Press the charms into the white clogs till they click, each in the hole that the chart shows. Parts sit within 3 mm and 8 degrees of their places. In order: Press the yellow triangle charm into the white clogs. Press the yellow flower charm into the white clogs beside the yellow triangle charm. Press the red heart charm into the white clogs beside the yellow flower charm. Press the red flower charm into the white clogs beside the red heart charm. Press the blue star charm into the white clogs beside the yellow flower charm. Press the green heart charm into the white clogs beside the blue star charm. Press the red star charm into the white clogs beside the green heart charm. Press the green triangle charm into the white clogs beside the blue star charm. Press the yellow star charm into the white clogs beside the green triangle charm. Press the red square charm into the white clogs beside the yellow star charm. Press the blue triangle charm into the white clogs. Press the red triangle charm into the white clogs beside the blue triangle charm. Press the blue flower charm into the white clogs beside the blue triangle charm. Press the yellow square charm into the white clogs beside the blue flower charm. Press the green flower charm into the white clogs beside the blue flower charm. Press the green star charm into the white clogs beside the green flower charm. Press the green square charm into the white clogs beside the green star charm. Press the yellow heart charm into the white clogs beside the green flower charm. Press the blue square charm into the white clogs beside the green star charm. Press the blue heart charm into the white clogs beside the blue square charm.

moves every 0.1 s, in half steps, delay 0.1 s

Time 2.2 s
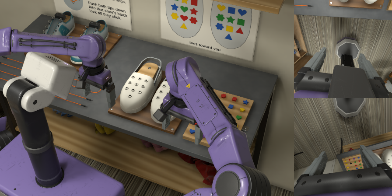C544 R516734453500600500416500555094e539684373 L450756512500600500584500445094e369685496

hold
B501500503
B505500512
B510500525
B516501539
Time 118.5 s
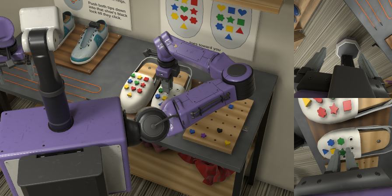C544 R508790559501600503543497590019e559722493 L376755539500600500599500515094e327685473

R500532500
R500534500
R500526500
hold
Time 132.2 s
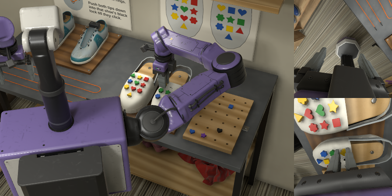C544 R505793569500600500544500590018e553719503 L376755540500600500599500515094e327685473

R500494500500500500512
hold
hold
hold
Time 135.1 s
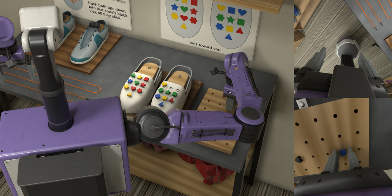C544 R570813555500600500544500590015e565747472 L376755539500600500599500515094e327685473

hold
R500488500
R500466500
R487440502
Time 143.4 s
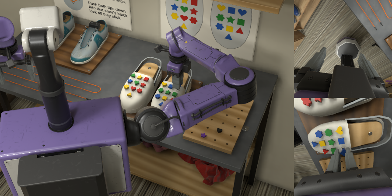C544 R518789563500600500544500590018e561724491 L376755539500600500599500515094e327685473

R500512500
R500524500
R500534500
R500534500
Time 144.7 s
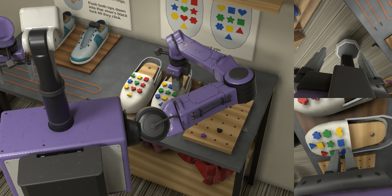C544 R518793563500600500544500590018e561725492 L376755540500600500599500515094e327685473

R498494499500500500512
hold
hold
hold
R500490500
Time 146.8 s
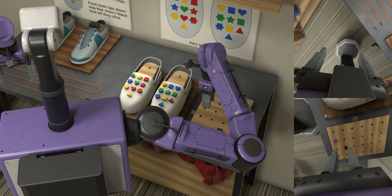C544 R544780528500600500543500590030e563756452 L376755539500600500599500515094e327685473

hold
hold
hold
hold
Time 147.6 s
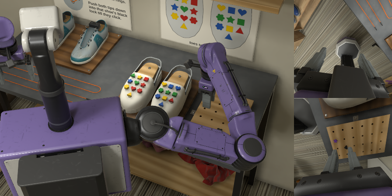C544 R544780528500600500543500590030e563755452 L376755539500600500599500515094e327685473

done
